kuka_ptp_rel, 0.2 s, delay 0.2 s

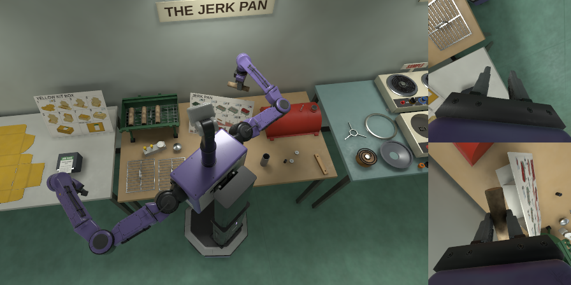R joints 122 106 75 103 -43 -137 25, 347 -578 324, 0 0 -100, -40 92 0, 31. L joints 118 86 68 94 -47 -119 64, 453 517 313, 0 0 -100, -28 96 0, 40. Torso joints 794. Base. Camera -307 333 1591, 34 -35 -88, -72 -70 0

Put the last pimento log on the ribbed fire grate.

R: PTP_REL {A1 0.01, A2 -0.17, A3 -0.13, A4 -0.15, A5 -0.08, A6 0.14, A7 -0.07}
R: GRIP(0.1)
L: PTP_REL {A1 -0.08, A2 -0.19, A3 -0.05, A4 -0.20, A5 -0.01, A6 0.12, A7 -0.10}
SET_base({forward -1.8, left 0.0, turn_left 3.69})
